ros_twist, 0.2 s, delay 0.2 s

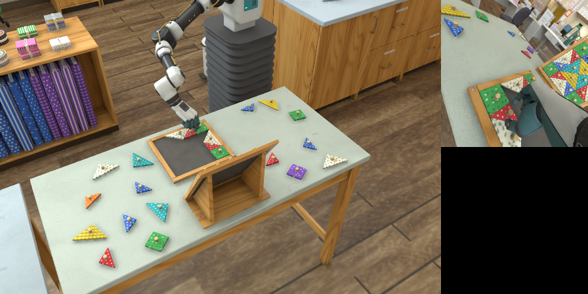R 409 -566 48, 0 0 -100, 87 49 0, 21, tips 15 22 124, 15 72 126, 7 43 70, -10 41 62, -22 40 56. Base. Camera 1652 -1158 1182, -63 38 -68, 53 85 -2

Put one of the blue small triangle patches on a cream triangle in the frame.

twist: {linear: {x: -0.002, y: 0.191, z: 0.053}, angular: {x: -0.01, y: 0.00, z: 0.60}}
gripper: {position: 0.022}
thumb: {thumb_x: 0.000, thumb_y: 0.000, thumb_z: 0.000}
index: {index_x: 0.000, index_y: 0.000, index_z: 0.000}
middle: {middle_x: 0.000, middle_y: 0.001, middle_z: 0.009}
ring: {ring_x: 0.000, ring_y: 0.001, ring_z: 0.005}
little: {little_x: 0.000, little_y: 0.000, little_z: 0.000}
cmd_vel: {linear: {x: 0.000, y: 0.000}, angular: {z: 0.00}}
